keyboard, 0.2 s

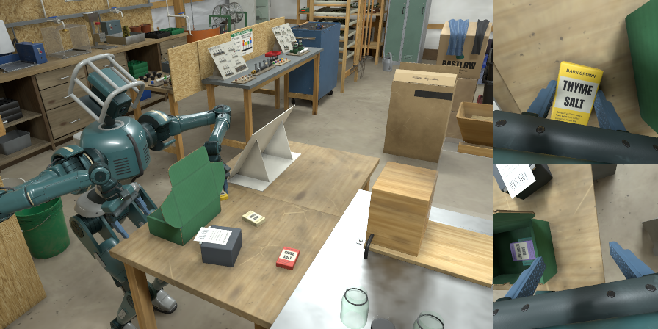R -401 748 1051, 37 93 2, -44 19 -88, 101. L -160 881 1435, 6 99 -13, -88 -1 -47, 57. Base. Camera 1696, -2 46 89, 100 4 0

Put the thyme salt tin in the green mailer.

L> a1 r11 q2 x13
